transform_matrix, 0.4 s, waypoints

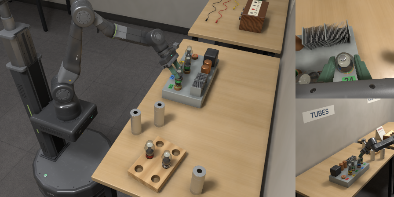R 621 254 154, 63 -7 -78, -10 -99 0, 37. Base. Camera 939 -892 1029, -30 69 -66, 92 39 -1
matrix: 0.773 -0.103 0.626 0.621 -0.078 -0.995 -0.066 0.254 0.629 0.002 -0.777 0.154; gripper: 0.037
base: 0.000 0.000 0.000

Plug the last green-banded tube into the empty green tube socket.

matrix: 0.773 -0.102 0.626 0.621 -0.077 -0.995 -0.066 0.254 0.629 0.003 -0.777 0.144; gripper: 0.028
